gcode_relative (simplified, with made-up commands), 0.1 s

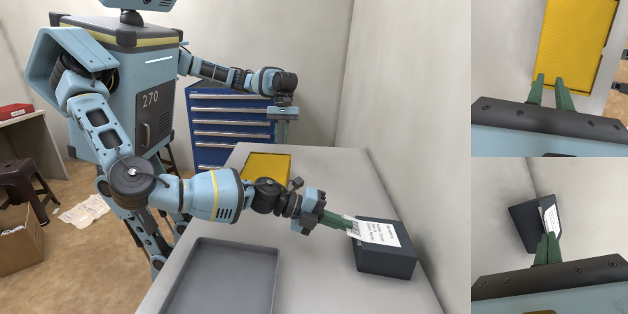R 716 -278 86, 95 0 -30, 30 -1 95, 0. L 525 86 151, 0 -31 -95, -100 1 0, 21. Base. Camera 595 -809 518, -24 87 -44, 97 25 -5

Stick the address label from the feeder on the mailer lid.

T1 G91 G1 X0.0 Y0.0 Z0.0 A0.0 B0.0 C0.0 S0.1
